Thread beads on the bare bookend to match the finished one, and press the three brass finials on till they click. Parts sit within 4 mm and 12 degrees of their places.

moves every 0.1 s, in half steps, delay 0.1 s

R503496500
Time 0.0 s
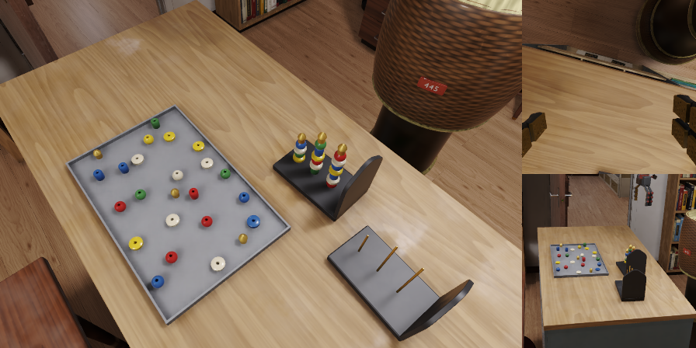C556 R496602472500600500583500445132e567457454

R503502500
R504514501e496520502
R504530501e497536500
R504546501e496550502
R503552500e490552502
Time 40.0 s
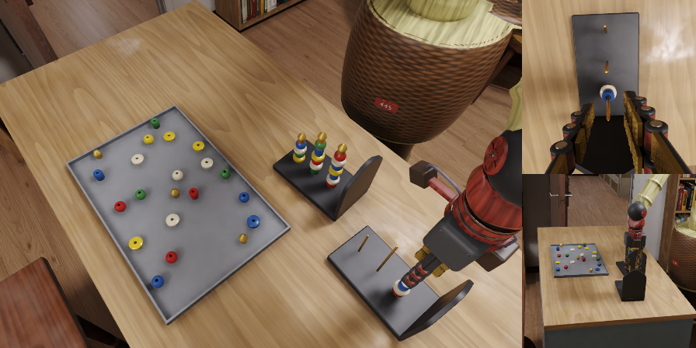C556 R561630296500600500580500560035e583498377

R476414519500498500508
R454442537500498500500
R431466557501496498500
R414492569501494498500
R407506574502494501500
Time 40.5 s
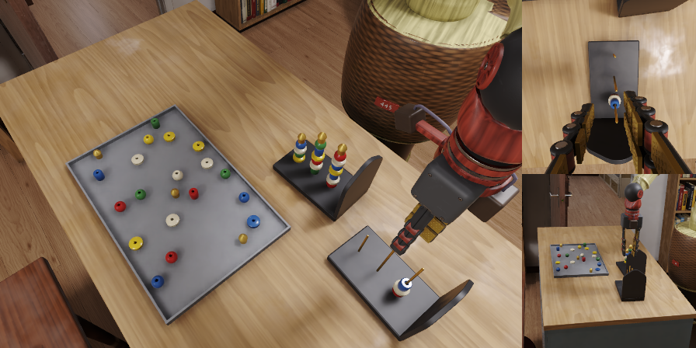C556 R550614305500600499579500562036e581489388

R409518575502494501500
R412520575502494501500
R410520573500494500500
R409520575500494500500
R407522576502494501500
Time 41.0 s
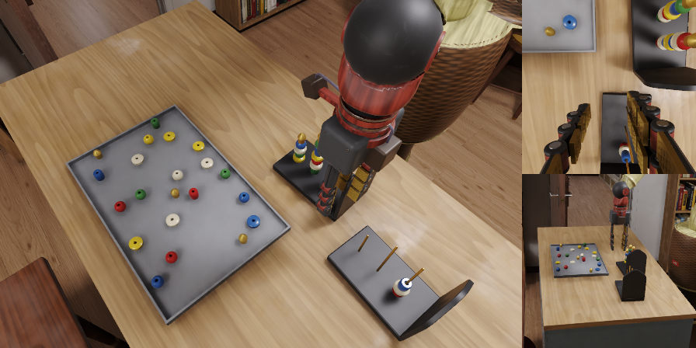C556 R527619323501600500575500566043e571487395

R407520574500494503500
R408520572500492503500
R410520573502492501500
R409522575502492501500
R407522574500494503500
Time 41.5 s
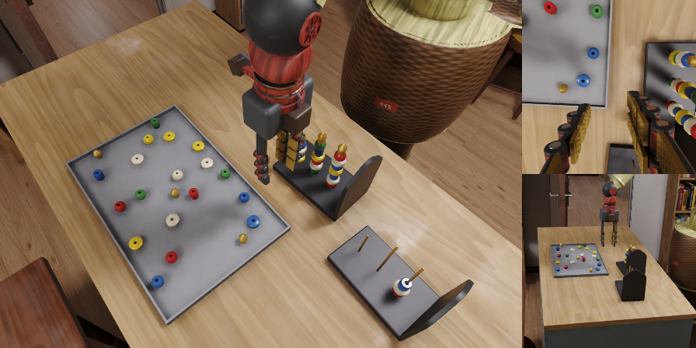C556 R504625341501600500571499571043e560489401

R408522572499494502500
R410522573500494500500
R410520573502494501500
R410520573500494503500
R411520572500494503500
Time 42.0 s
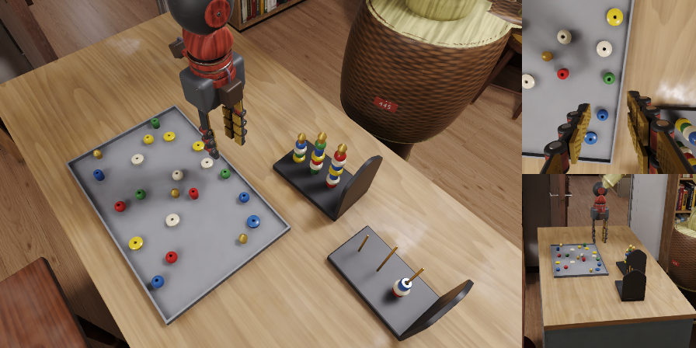C556 R480631360501600500567500575043e546494407

R411520572500494503500
R411520572502494501500
R411522572502494501500
R415524567
R425526562500496503500
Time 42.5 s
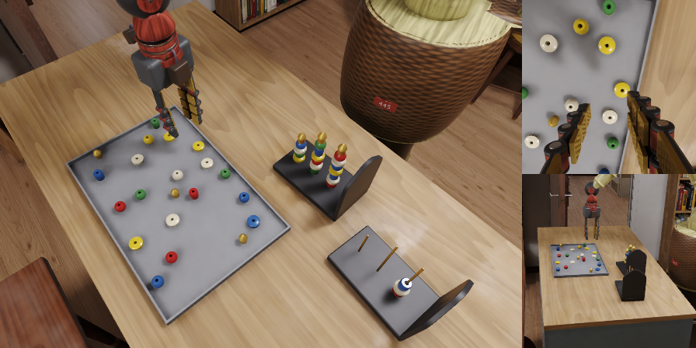C556 R457638378501600500563500578043e532502414

R440528549
R456532537
R476530519
R491522508
R499508502
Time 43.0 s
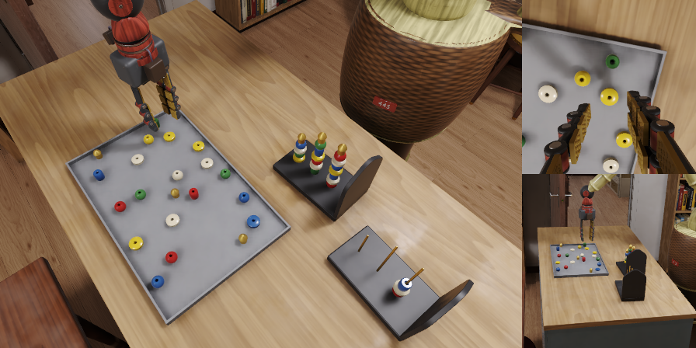C556 R444646388501600500561500579043e521512419

hold
hold
hold
R503498500
R504498498
R507498498
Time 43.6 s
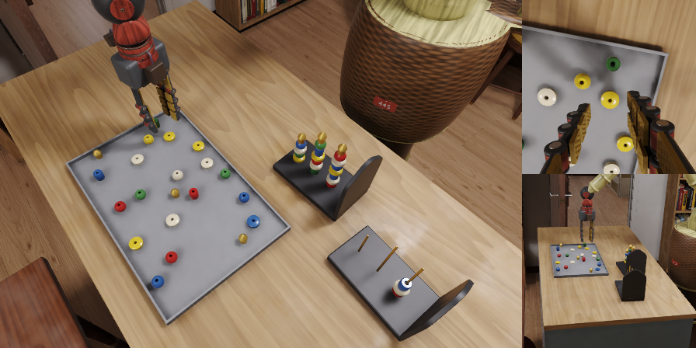C556 R444647388500600500561500579043e521513419

hold
hold
hold
R504510501
R504526501
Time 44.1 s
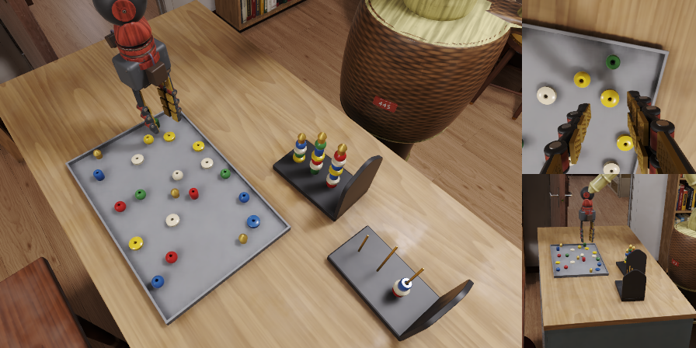C556 R444648388500600500562500579043e521512418

R506544502
R503548503500500500479
R504542501
R504530501
hold
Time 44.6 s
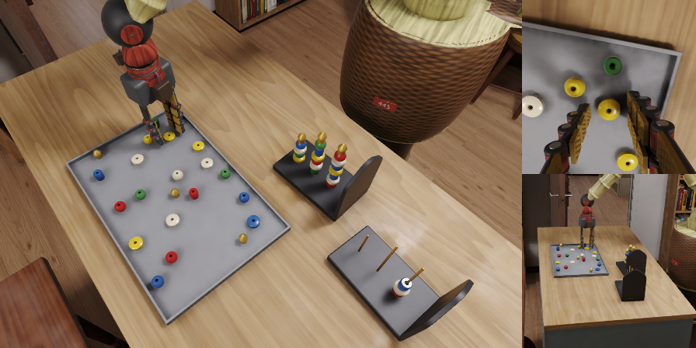C556 R445659388501600500562500579043e518519417

R504502501
hold
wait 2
R502496501
hold
hold
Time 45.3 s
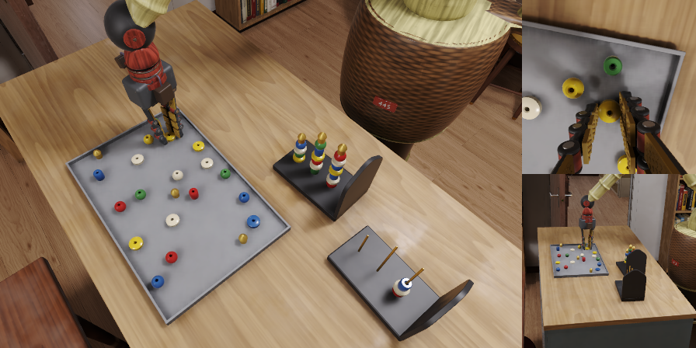C556 R445660388500600500562500579025e517520417

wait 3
R503494503
hold
hold
R503496500
hold
R503490500
R503478500
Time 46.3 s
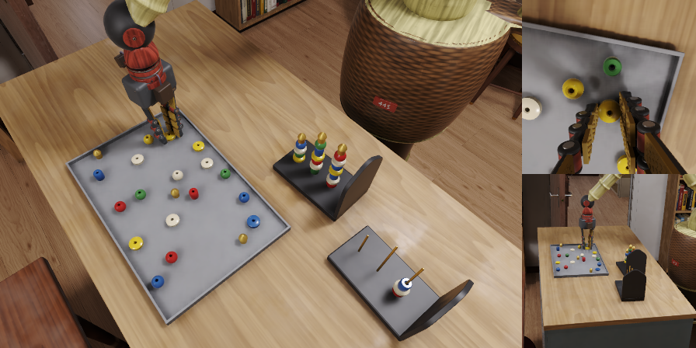C556 R445660388500600500562500579025e517520417

R503456500
R507434498
R520420488500502500500
R542418472500504500500
R563426453500504500500
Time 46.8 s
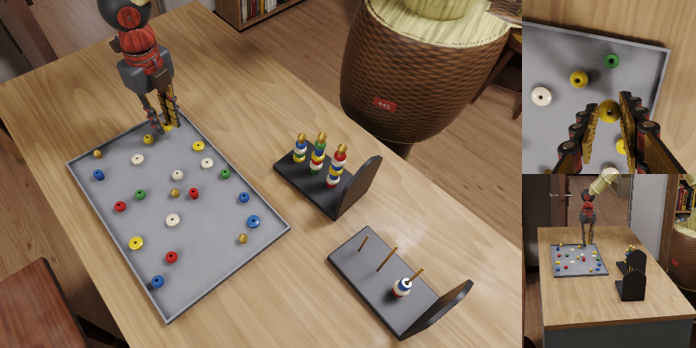C556 R446648387500600500562501579025e522512418

R576440441501504498500
R584454437501506498500
R586466434501506498500
R588470433498506499500
R589470434498506499500
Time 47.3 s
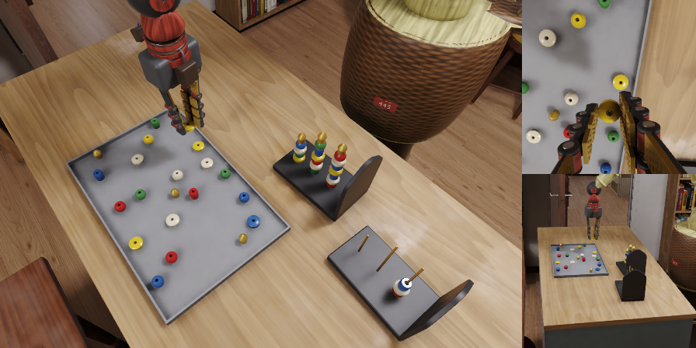C556 R464635373499600500566500575025e536499413

R589470434498506499500
R591470432500506497500
R589470431500506497500
R588470433500506500500
R588472433500506500500
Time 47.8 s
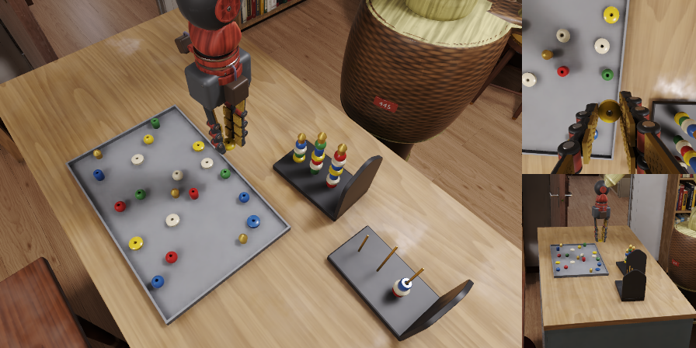C556 R486628355499600500570500572025e550492407

R589472434498506499500
R589472434500508497500
R588470433500508497500
R588470433498506499500
R586470434498506499500
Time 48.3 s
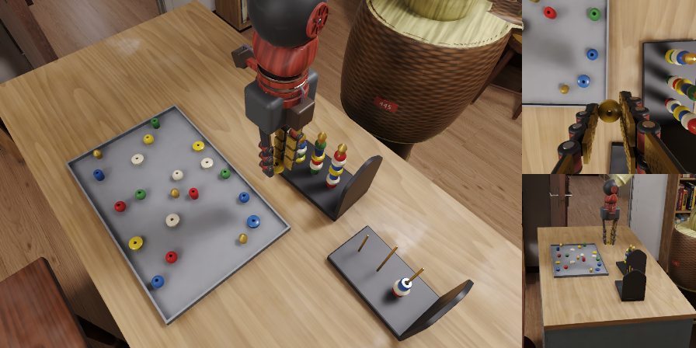C556 R509621338499600501574500567025e562488402

R586470434498506499500
R586470434498506499500
R585472433498506499500
R586472434498506499500
R585472433
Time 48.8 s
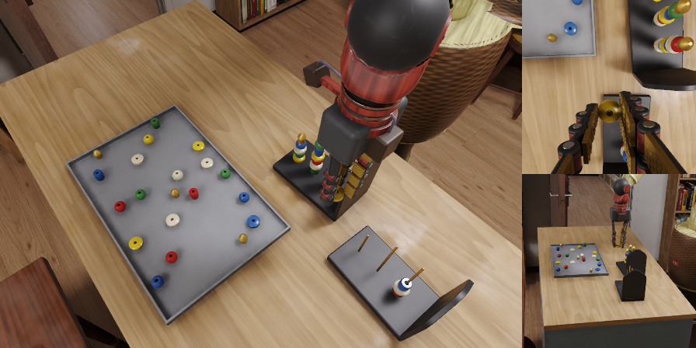C556 R531615320499600500577501563025e573486396

R585470436498504499500
R581472437498504499500
R577478442500504497500
R568488447
R556500458
